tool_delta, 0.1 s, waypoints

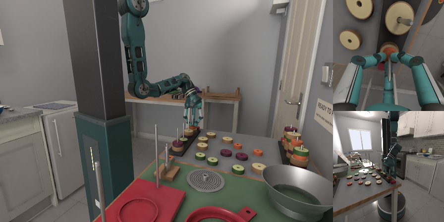R 143 309 931, 1 100 0, -75 0 67, 11, tips 0 -15 152, 11 6 151, -12 7 151. Base. Camera 1231, 0 25 97, 100 2 0

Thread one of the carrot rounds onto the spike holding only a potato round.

R502503513499501501516t500494503i509505504m492504504 B500500500
